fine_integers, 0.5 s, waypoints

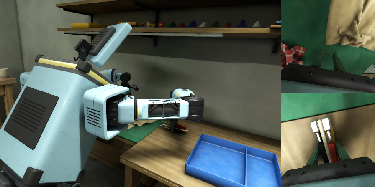R 556 -329 15, 0 -1 -100, 100 7 0, 51. L 557 71 70, -5 0 -100, -98 -21 5, 32. Base. Camera -428 -712 513, 81 53 -27, 56 -83 5
55619,-32912,1542,21393,22911,-74,5076,55713,7125,6973,24126,-19589,-650,3198,0,0,0

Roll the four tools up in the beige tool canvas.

55621,-32908,1941,21375,22924,-69,6076,55711,7124,6972,24126,-19588,-651,3198,-10,-2,1
